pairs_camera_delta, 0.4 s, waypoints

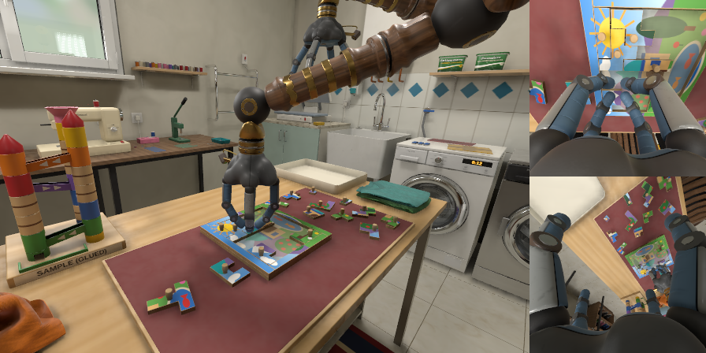R 186 -318 848, -3 95 30, -54 24 -80, 195, tips 0 -110 179, 109 0 179, 0 109 179, -109 0 179. L -37 114 649, -3 95 31, -1 -31 95, 22, tips 0 21 179, 21 0 179, 0 -21 179, -21 0 179. Camera 388, 3 -95 -30

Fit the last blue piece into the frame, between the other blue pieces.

R: position x=+0 y=+0 z=+0 rotation rx=+0.0 ry=+0.0 rz=-0.1 | L: position x=-43 y=+39 z=-102 rotation rx=-0.1 ry=-1.0 rz=-0.6 grip=-1 thumb thumb_x=+0 thumb_y=+0 thumb_z=+0 index index_x=+0 index_y=+0 index_z=+0 middle middle_x=+0 middle_y=+0 middle_z=+0 ring ring_x=+0 ring_y=+0 ring_z=+0
